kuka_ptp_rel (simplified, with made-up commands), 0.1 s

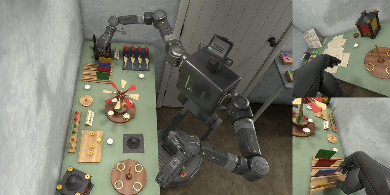R joints 88 120 -101 77 129 -59 -69, 163 -700 186, 0 0 -100, 98 20 0, 20, tips 14 29 124, 21 64 125, 4 64 125, -12 65 121, -28 67 109. L joints 86 53 -78 116 59 -81 62, 483 203 287, 0 0 -100, -100 0 0, 96, tips 15 12 123, 21 -106 124, 4 -106 125, -13 -107 122, -28 -104 102. Torso joints 362. Base. Camera 939 374 1521, -45 -37 -81, -74 67 10

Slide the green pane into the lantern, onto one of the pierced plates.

R: PTP_REL {A1 0.29, A2 -1.33, A3 -0.21, A4 0.61, A5 0.00, A6 -1.27, A7 -1.76}
